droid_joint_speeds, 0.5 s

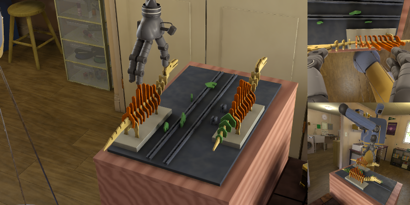R joints 107 36 -121 120 -72 6 -51, 616 -210 190, -9 -10 -99, -74 -66 13, 152, tips 0 -88 176, 15 89 177, -15 84 178. Torso joints 840. Base. Camera 284 -1552 927, 20 82 -53, 96 -27 -5

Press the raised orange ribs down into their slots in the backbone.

[-0.01, -0.01, 0.00, -0.02, 0.01, 0.00, 0.00, 0.13, 0.000, 0.005, 0.004, 0.000, -0.006, 0.002, 0.000, 0.000, 0.000, 0.000, 0.000, 0.000, 0.000]
